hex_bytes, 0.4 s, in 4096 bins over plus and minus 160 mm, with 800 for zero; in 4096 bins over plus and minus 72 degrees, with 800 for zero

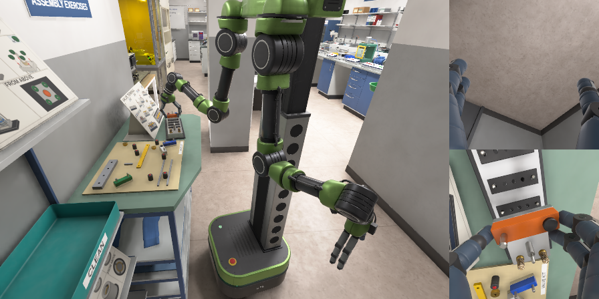R -332 535 1350, 13 99 3, 98 -14 14, 68, tips 0 -43 145, 12 46 147, -12 37 146. L 399 600 429, 6 100 -4, 81 -2 59, 126, tips 0 75 145, 12 -74 147, -12 -74 147. Base. Camera 649, 1 51 86, 100 -2 0

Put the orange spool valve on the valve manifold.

7FB7E88C180080080096C8008268028007CB8008007D47FF800800800800800800000800800800800800800800800800800800800
